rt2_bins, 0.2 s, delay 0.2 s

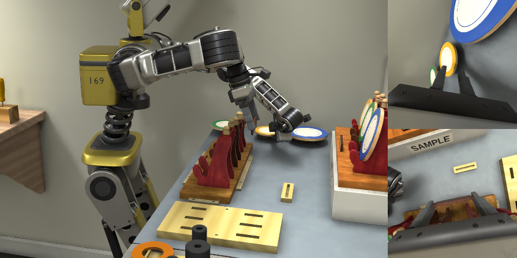R 410 -89 198, 34 -7 -94, -20 -98 0, 88. L 518 242 57, -17 85 -50, 10 -49 -87, 29. Base. Camera 296 -1525 640, -5 95 -31, 100 5 0

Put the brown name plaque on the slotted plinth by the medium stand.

0 103 149 133 128 128 128 74 128 128 128 128 128 128 188 128 128 128
